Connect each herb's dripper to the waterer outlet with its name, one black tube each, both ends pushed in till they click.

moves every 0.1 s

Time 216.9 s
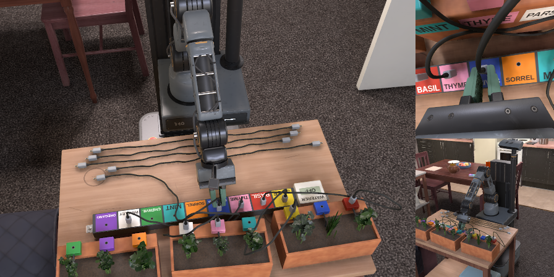C552 R509771403509584447401500483012e493681500

hold
R500508501
R500508501503500500500
hold
hold
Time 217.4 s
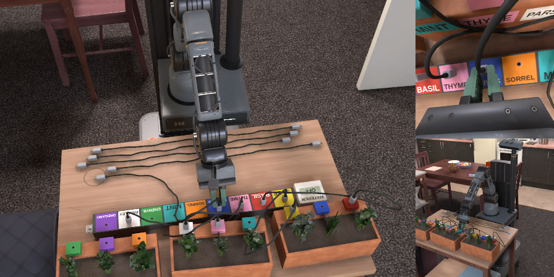C552 R510771403509584447401501483012e493681499

R500504501502500501500
R501502500501500500500
R501500500500500500500
R501499500
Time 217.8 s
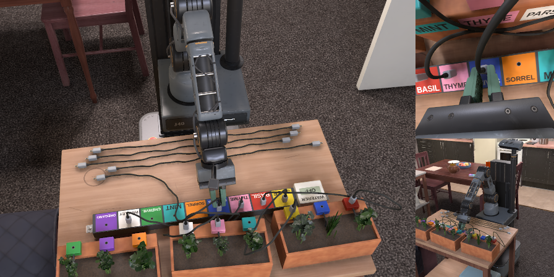C552 R510771403509584447401500484012e493681500

hold
R500500500
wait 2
R501500500500500500512
hold
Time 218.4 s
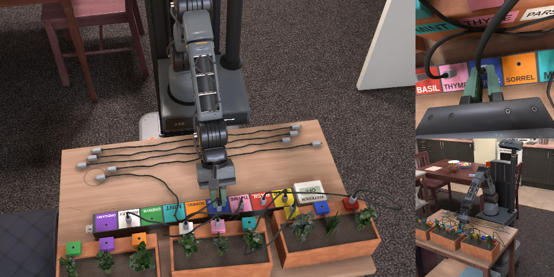C552 R510771403509584447401500484013e493681500

hold
hold
hold
hold
R499496502
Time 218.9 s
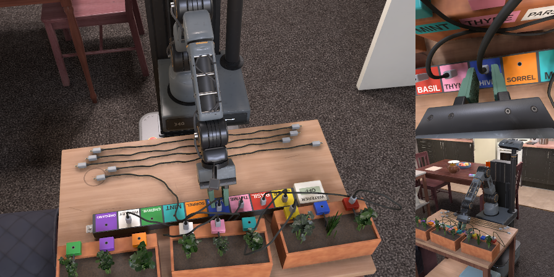C552 R510771403509584447401500484024e493681500

R498489505
R497479508
R497471511501499502500
R495465513504496505500
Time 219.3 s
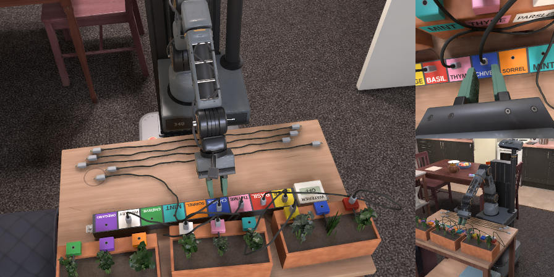C552 R509763406508585448401499483024e492679506

R494462514506492509500
R491464514508489512500
R490467514510488513500
R488470512510489513500
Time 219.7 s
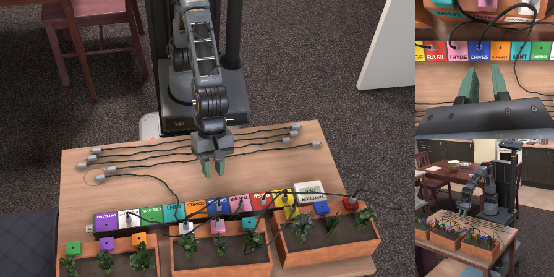C552 R505746413501591459407486467024e490676513

R486471512510489514500
R482474512510488514500
R478478512510488514500
R475484511510489514500
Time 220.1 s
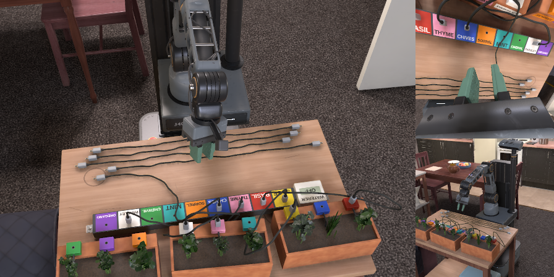C552 R497736418488595472418474449024e490676515

R472489510509489514500
R469495508509488513500
R467500507510488513500
R468503506510489514500
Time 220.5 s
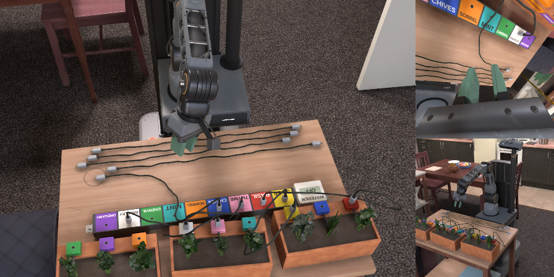C552 R484734422474595482433469432024e489676515

R468504506509489514500
R468505507509489514500
R468507507509488514500
R468508506510488514500
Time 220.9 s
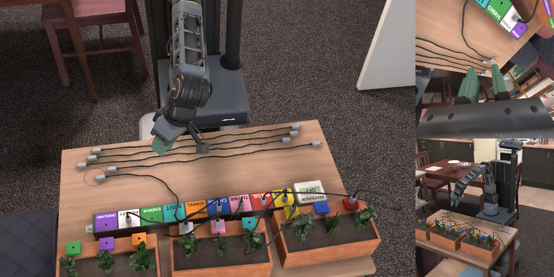C552 R471737424458590488453467418024e488676514

R468509506510489513500
R469510507509489514500
R469510507509489514500
R470511507509488514500
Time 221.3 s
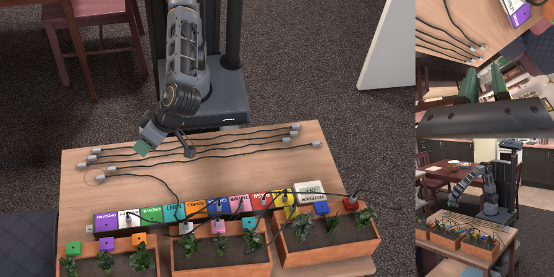C552 R458741427443582492473472408024e487676513

R470513506510488513500
R470514506509489513500
R470515506509489514500
R471517506509488514500
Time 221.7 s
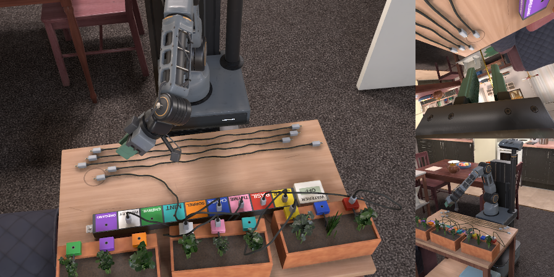C552 R445747430430571492494482402024e486677512

R473519505510488514500
R473522505509489513500
R473526504509489513500
R475528503507491511500
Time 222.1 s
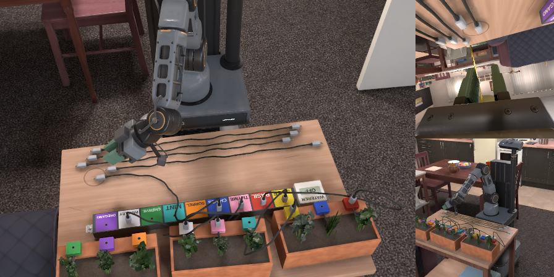C552 R434757432419558488512496401024e484678507

R479528501505494507500
R484525500502497504500
R489519500
R494512500
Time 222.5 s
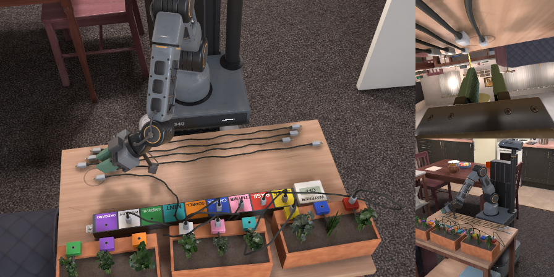C552 R428766432417554486516500401024e481681500

hold
hold
R500500500
hold
R499503498500499500495
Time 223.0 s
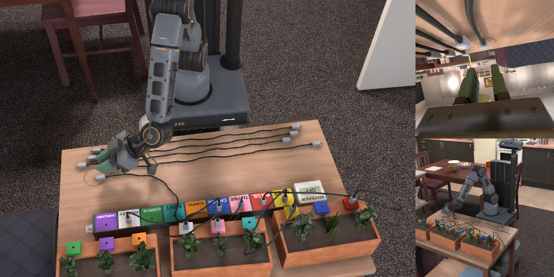C552 R427767432417554486516500401024e480681500

R497508496500498502500
R496513495500497503500
R496515495500496503500
R497514497500497502500
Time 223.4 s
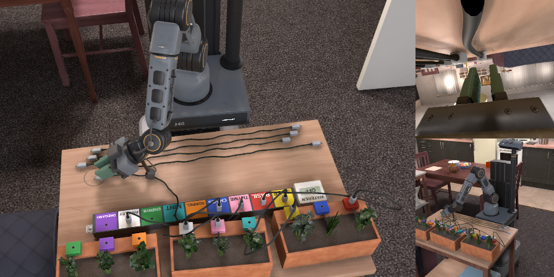C552 R426772430416551483520500402019e479683496

R498512498
R500510499
R500507499
R500504500
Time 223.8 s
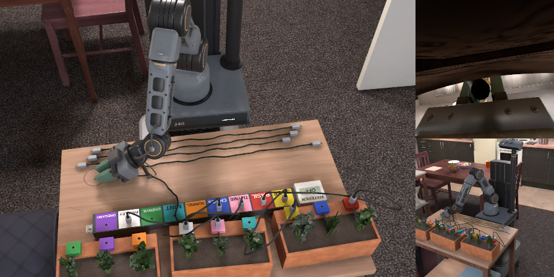C552 R425776430416551482521501402019e479685492

hold
hold
R500500500500500501481
hold
hold
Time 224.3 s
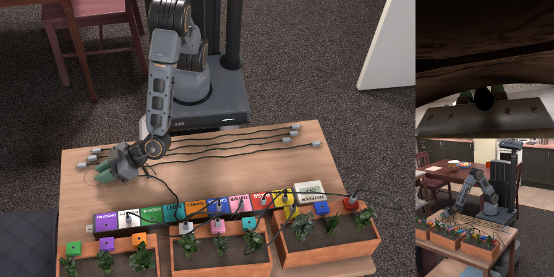C552 R425776430415550482521501402018e479686492

hold
hold
hold
hold
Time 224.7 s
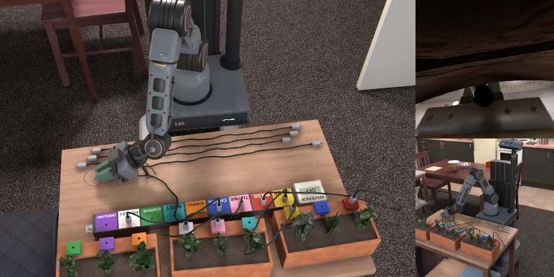C552 R425776430415550482521501402012e479686492

hold
R503494500
R506486501500500499500
R511477501
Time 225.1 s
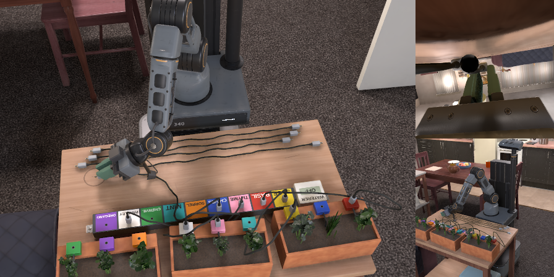C552 R427772430416550482521501402012e479684494

R515471501499501498500
R521465500498503495500
R527460499496505492500
R533460497495508489500
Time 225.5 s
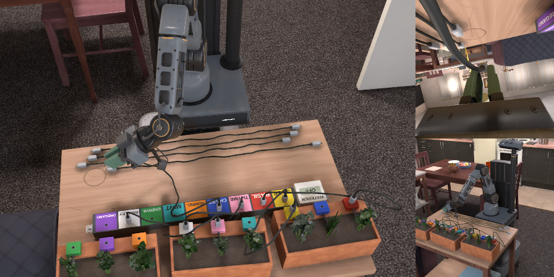C552 R437757430419556484516495401012e484679504

R538461496494510486500
R541464495493510484500
R544467494493510484500
R546471493493510484500
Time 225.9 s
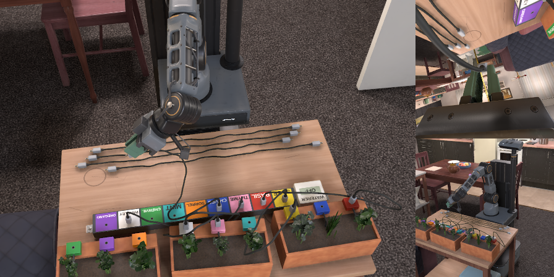C552 R452744428429570488502485401012e487676512

R548473492493511483500
R548476492493511483500
R549478491493511484500
R550481491493511484500
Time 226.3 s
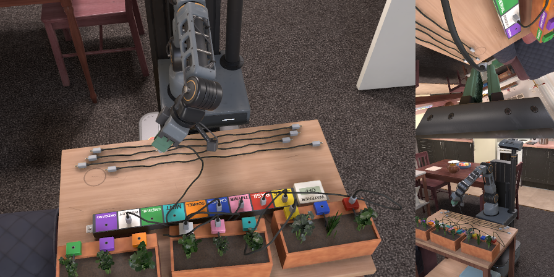C552 R474733424447584490480476405012e489676513

R551482491493511484500
R552484490493510484500
R552485490493510483500
R552488490493511483500
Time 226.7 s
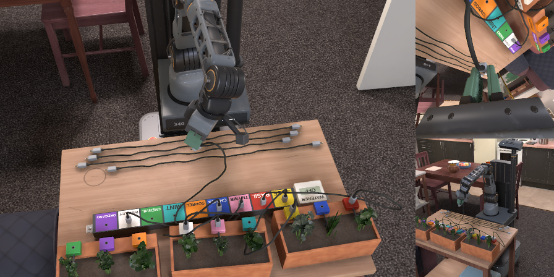C552 R496726420466593487461473412012e492677510

R552489490493511484500
R554491490493511484500
R554493491493511484500
R554495490493511483500
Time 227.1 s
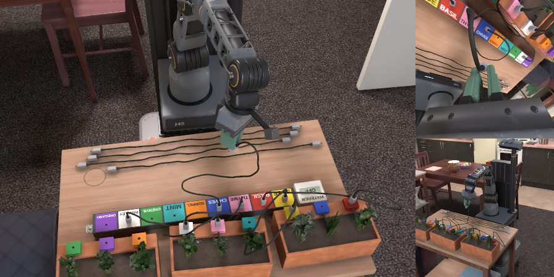C552 R515722417483597482444475421012e496679506

R554497489493510484500
R554499489493510484500
R554502489492511484500
R553506487492511483500
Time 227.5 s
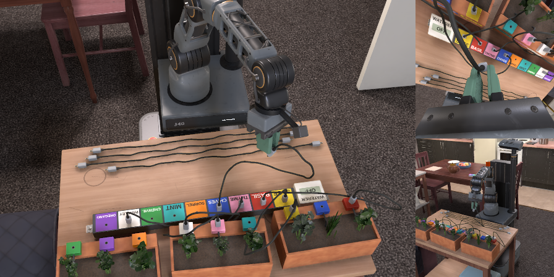C552 R540721412503596471427483434012e501681503

R554511485493511483500
R552517483493511483500
R549522482493510485500
R542528481494508487500
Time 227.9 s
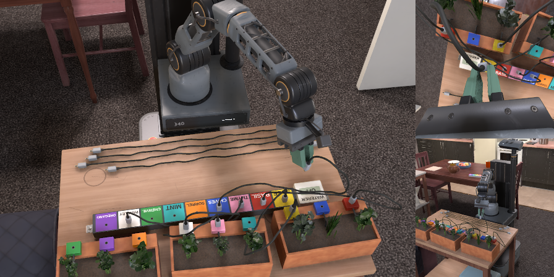C552 R561728405519590461416495446012e507684498

R534532480496506490500
R524532482497504494500
R516529485498502497500
R509523488
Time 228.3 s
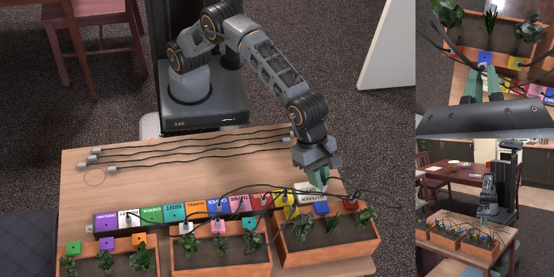C552 R571741399524587457413500450012e512690492

R505516491
R502509495500501500500
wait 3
R500500500
hold
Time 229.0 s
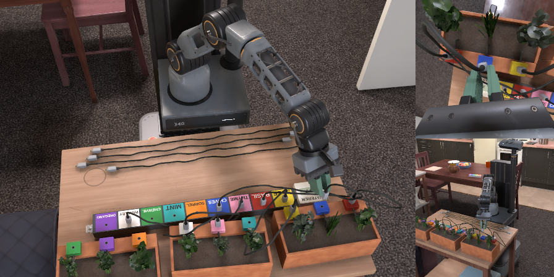C552 R572744397524587456413500451012e514692490

R501503500
R501508499
R501513499
R501514499
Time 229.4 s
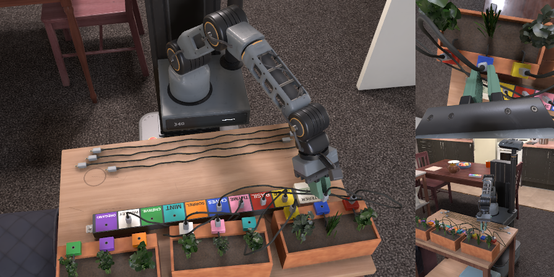C552 R572748397524587457413500451012e514693489

R501512500
R501509500
R500507500
R500506500
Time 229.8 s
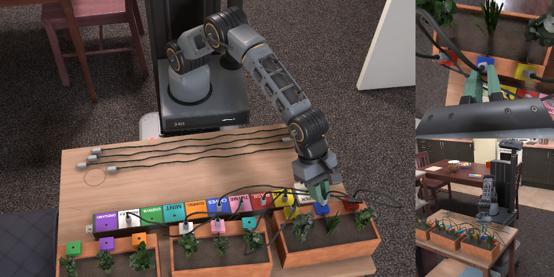C552 R572751396524587456413500451012e515693489

R500505500
R500505500
R500506500
R500507500501501500500
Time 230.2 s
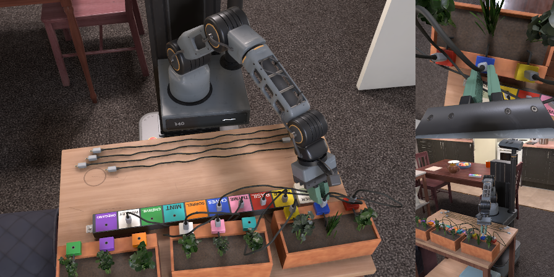C552 R572753396524586456413500451012e515693488

R500508500502501501500
R500509501
R499510501
R499510501503500501500
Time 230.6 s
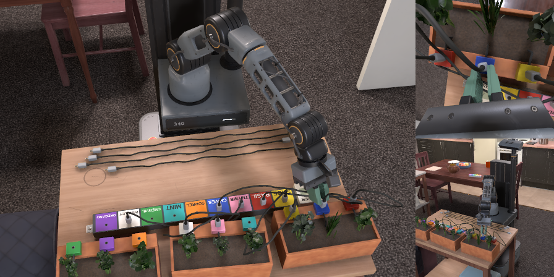C552 R573754396524586456412500452012e515694488

R499510501
R499509501
R499509501
hold
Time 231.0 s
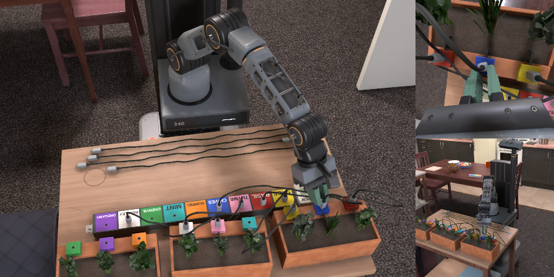C552 R573754396524587456412500452012e515694488

hold
R500505501501500501500
R500502501
R500500500500500500500
R500499500
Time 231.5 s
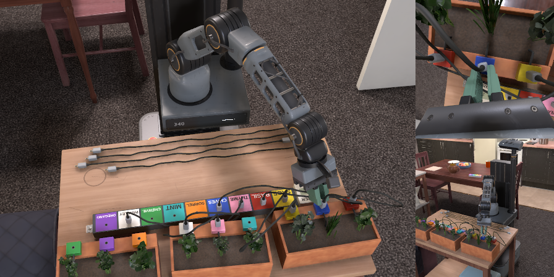C552 R573754396524587456412500452012e515694488

hold
R500500500
hold
hold
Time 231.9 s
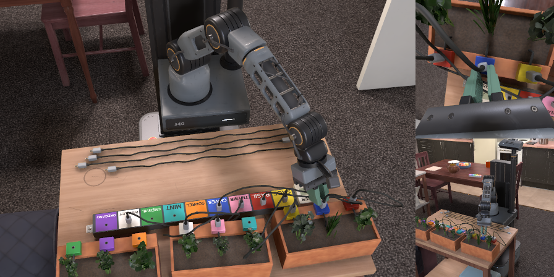C552 R573754396524587456412500452012e515694488

R500500500500500500512
hold
hold
hold
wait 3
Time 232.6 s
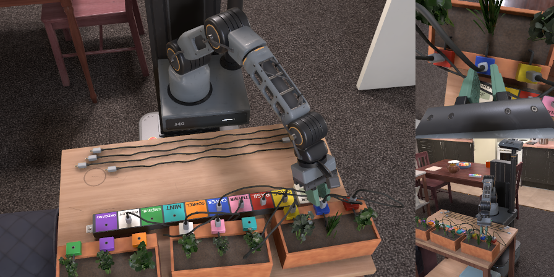C552 R573754396524587456412500452024e515694488

hold
R499496502
R497489506
R493481510
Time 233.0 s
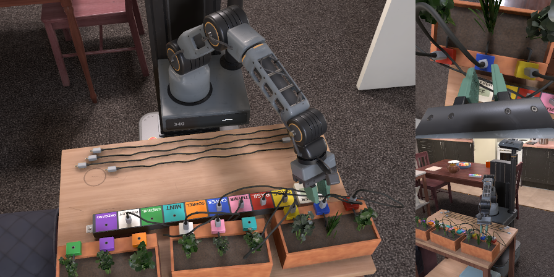C552 R572752398524587456412500452024e515693489

R490474513500499501500
R487468516501498503500
R482463519503496505500
R476461521505494509500
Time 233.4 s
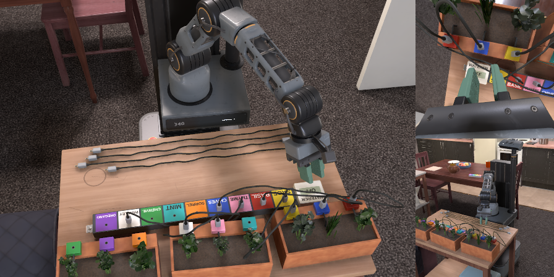C552 R566738405521589460414497448024e510687496

R471462521506492512500
R466466521507491514500
R460470520508490515500
R456477518508490516500
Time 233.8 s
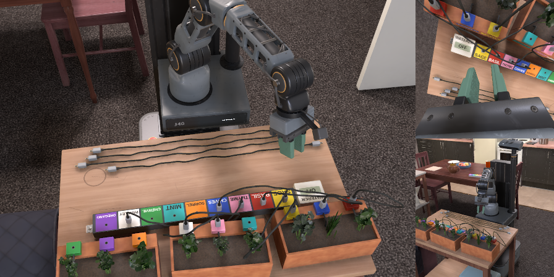C552 R551724414508595471424487437024e505683501

R453484516508490516500
R450491515508490516500
R448497513508490516500
R448502511508491516500
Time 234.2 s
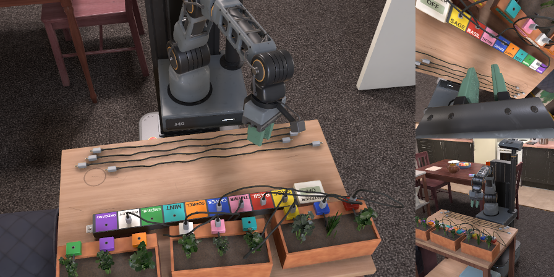C552 R531721420490598481438479425024e500680505

R448504510508491516500
R447507510508490516500
R448509511508490516500
R448511511508490516500
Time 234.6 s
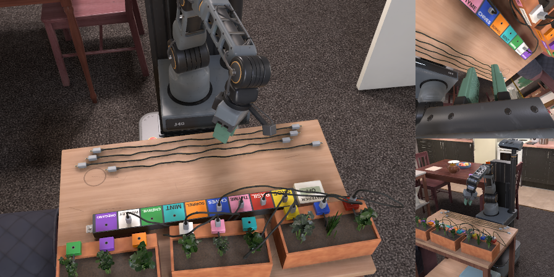C552 R509724424471595489454476415024e495678509

R449513510508490516500
R449515510508490516500
R449517511508490516500
R450518511508490516500
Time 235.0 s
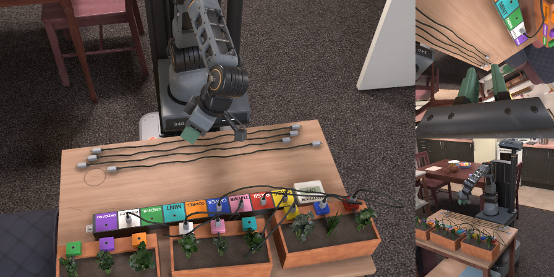C552 R488730429452588494472478407024e492676514

R451520510508490515500
R451522510507490516500
R451524510507490516500
R452526510508490516500
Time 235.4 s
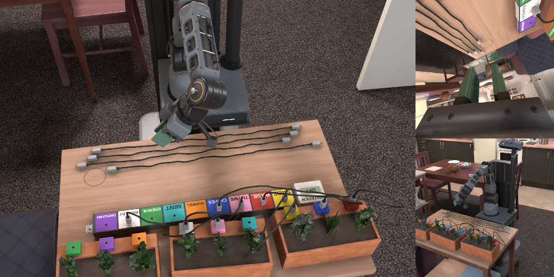C552 R468739433435576494490484402024e489676517

R453527509508490515500
R454529509508490515500
R454531509507490515500
R458533508506491514500
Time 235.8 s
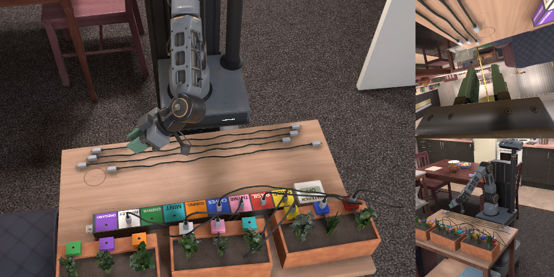C552 R452749437423563493504493400024e487676515

R462533506505493511500
R469532504504495507500
R476529502502497504500
R484525501
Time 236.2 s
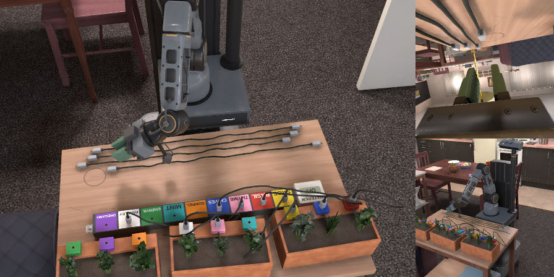C552 R437763439417554490512500401024e485678508

R489518500
R494512500
hold
hold
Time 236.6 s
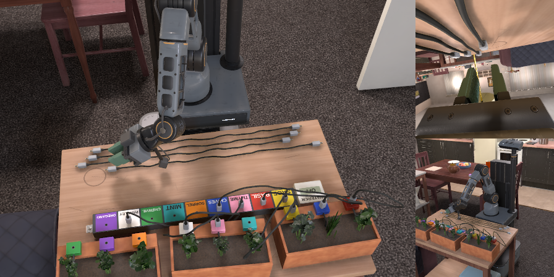C552 R435767439417554490512500401024e484679504

R500500500
hold
R499502499
R498506498500499500500
R497511497500498500500
